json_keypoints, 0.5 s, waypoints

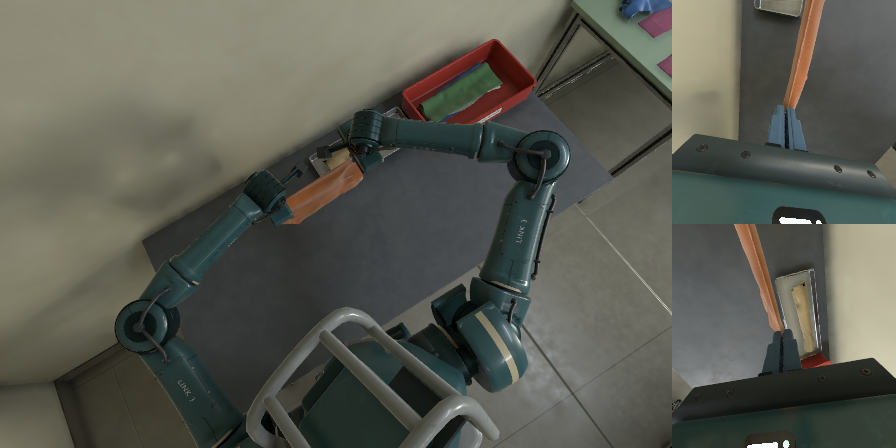R 521 -241 270, 28 1 -96, 96 1 28, 2. L 514 -19 269, 27 0 -96, -96 0 -27, 2. Base. Camera 124 -43 1133, 30 -8 -95, -50 -86 -9
{"right": {"points": [487.4, -241.6, 385.2, 510.2, -240.7, 266.9, 531.3, -240.6, 273.0]}, "left": {"points": [481.7, -18.6, 384.2, 503.7, -18.7, 265.7, 525.1, -18.8, 271.8]}, "base": [0.0, 0.0, 0.000]}

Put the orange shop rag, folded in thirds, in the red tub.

{"right": {"points": [514.6, -279.8, 403.0, 543.6, -279.0, 286.1, 563.3, -279.0, 292.8]}, "left": {"points": [510.4, -56.2, 402.1, 539.7, -56.6, 285.3, 559.2, -56.7, 292.0]}, "base": [0.0, -0.1, 0.000]}
